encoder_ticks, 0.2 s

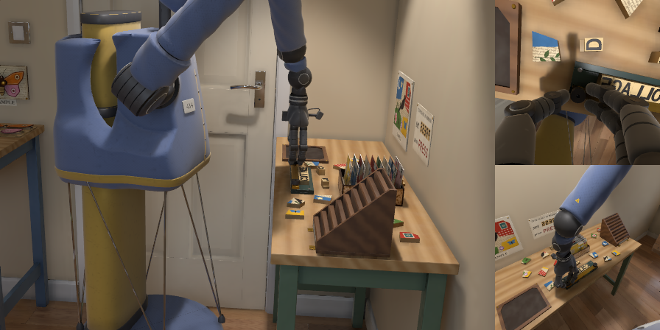R joints 140 4 -126 131 -36 21 -79, 483 70 872, 0 0 -100, 35 -94 0, 25, tips 0 -24 177, 15 23 178, -15 23 178. Torso joints 512. Base. Camera 824 -1874 1414, -24 93 -28, 97 26 3
3641,2090,618,3543,1637,2284,1148,25,0,-24,177,15,23,178,-15,23,178,512,0,0,2048

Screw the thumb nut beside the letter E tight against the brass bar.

3654,2081,605,3545,1657,2285,880,25,0,-24,177,15,23,178,-15,23,178,512,0,0,2048
